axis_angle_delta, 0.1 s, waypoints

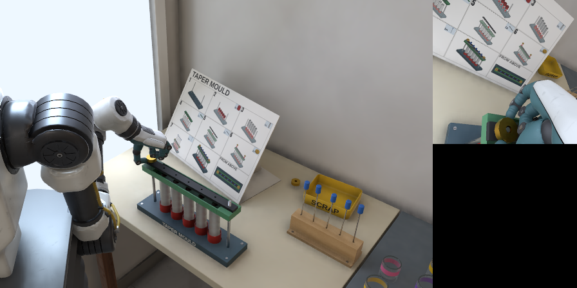R 411 -332 949, 0 0 -100, 27 -96 0, 17, tips 17 24 107, 17 69 108, 7 44 64, -9 41 57, -22 40 52. Base. Camera -649 -319 1729, 81 -15 -56, -17 -98 1

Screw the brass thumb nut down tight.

position: 0.0 0.1 -0.1; rotation: 0.00 0.01 1.00 13.7; gripper: 1.7; thumb: 0.0 0.0 0.0; index: 0.0 0.0 0.0; middle: 0.0 0.1 -0.1; ring: 0.0 0.0 0.1; little: 0.1 0.0 0.0
base: 0.0 0.0 0.1
